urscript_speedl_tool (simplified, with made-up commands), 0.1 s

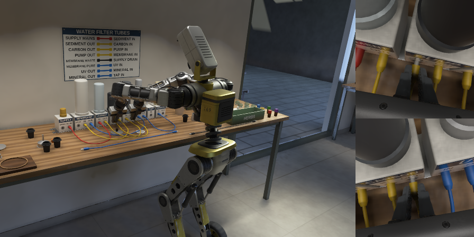R -262 687 2044, -30 87 40, 80 0 59, 13. L -373 688 1964, -29 87 40, 80 -1 59, 13. Base. Camera 727, 2 31 95, 100 -7 0

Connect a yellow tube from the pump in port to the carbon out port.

right: speedl(in_tool([0.022, 0.005, 0.014, 0.00, 0.00, 0.00]), a=5)
right: rq_move(254)
left: speedl(in_tool([0.021, -0.008, 0.002, 0.00, 0.00, 0.00]), a=5)
left: rq_move(255)
set_base([0.000, 0.000, 0.00])
